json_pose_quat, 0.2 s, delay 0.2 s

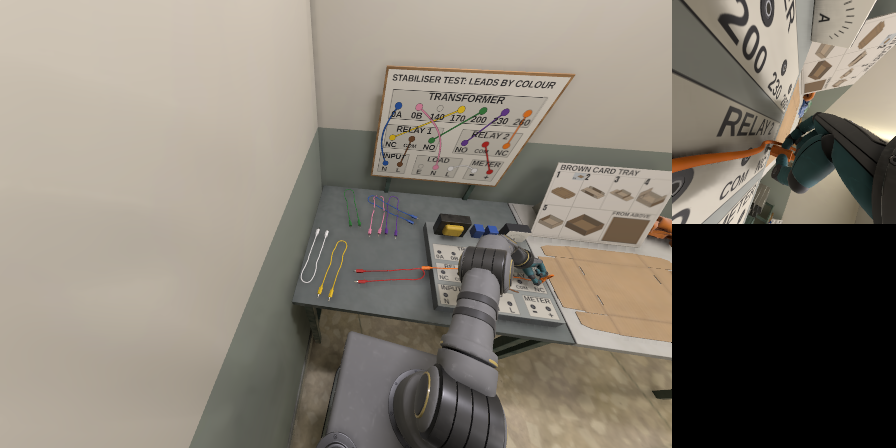R 510 -401 63, -54 -62 -57, 75 -66 0, 0, tips 13 32 91, 15 52 92, 5 38 53. Base. Camera 13 178 764, 62 17 -77, 26 -97 0
{"arm": {"position": [0.510, -0.401, 0.063], "rotation": [0.190, 0.808, 0.365, -0.422], "gripper": 0.000, "thumb": [0.013, 0.032, 0.091], "index": [0.015, 0.052, 0.092], "middle": [0.005, 0.038, 0.053]}, "base": [0.000, 0.000, 0.000]}

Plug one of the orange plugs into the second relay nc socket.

{"arm": {"position": [0.511, -0.399, 0.054], "rotation": [0.189, 0.808, 0.367, -0.421], "thumb": [0.017, 0.051, 0.077], "index": [0.020, 0.032, 0.078]}}
